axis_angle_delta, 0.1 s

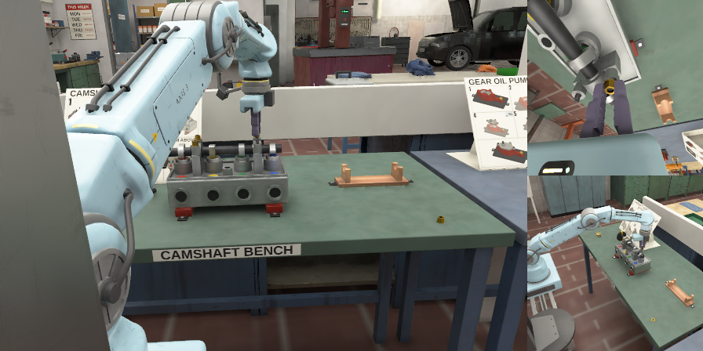R 723 -195 180, 0 1 -100, 97 -25 -1, 12. Base. Camera -208 -170 395, 94 -4 -34, -5 -100 -2

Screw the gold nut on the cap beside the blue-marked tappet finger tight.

position: -0.1 -0.3 -0.1; rotation: 0.00 0.00 -1.00 25.5; gripper: 0.7
base: 0.0 0.0 0.0
